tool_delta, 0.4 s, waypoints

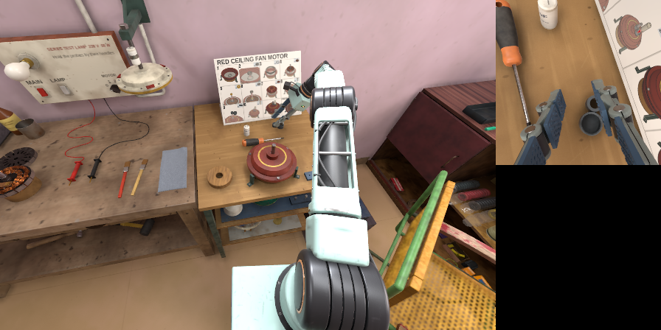R 137 597 756, -51 85 14, -16 -26 95, 37. Base. Camera 668, 0 78 62, 100 0 0

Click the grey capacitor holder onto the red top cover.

R475514514479526567500 B500500500
